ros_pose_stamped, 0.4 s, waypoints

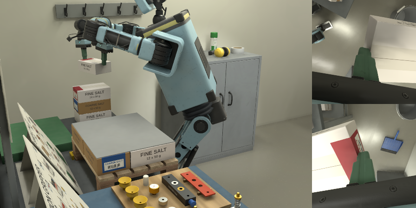R 602 -198 1041, -7 7 -99, 79 -60 -10, 0. L 444 -92 1042, 9 -6 -99, 80 -59 11, 0. Base. Camera -215 1845 1453, 17 -93 -31, -98 -18 -1
right_pose: {position: {x: 0.6022, y: -0.1984, z: 1.0406}, orientation: {x: -0.894, y: -0.444, z: 0.017, w: 0.050}}
right_gripper: {position: 0.0000}
left_pose: {position: {x: 0.4437, y: -0.0916, z: 1.0422}, orientation: {x: 0.892, y: 0.448, z: 0.026, w: 0.047}}
left_gripper: {position: 0.0000}
base: {forward: 0.0000, left: 0.0000, turn_left: 0.000}

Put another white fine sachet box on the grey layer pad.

right_pose: {position: {x: 0.5960, y: -0.1915, z: 1.0424}, orientation: {x: -0.892, y: -0.448, z: 0.022, w: 0.064}}
left_pose: {position: {x: 0.4507, y: -0.0951, z: 1.0457}, orientation: {x: 0.890, y: 0.450, z: 0.033, w: 0.064}}
left_gripper: {position: 0.0002}
base: {forward: 0.0000, left: 0.0010, turn_left: 0.006}
